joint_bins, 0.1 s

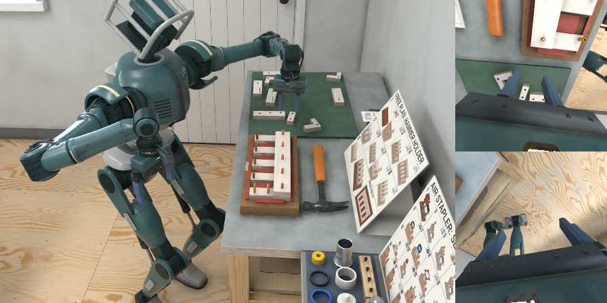R joints 108 78 -84 121 -74 108 -134, 344 -338 1042, 0 0 -100, 0 -100 0, 110. L joints 89 67 -72 114 97 -106 -18, 397 305 1006, 0 1 -100, -92 -40 -1, 45. Torso joints 351. Base. Camera 1162 -1087 1899, -50 66 -56, 81 59 -3

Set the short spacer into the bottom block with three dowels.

128 128 128 128 128 128 128 255 125 143 129 131 127 130 113 105 128 128 128 128
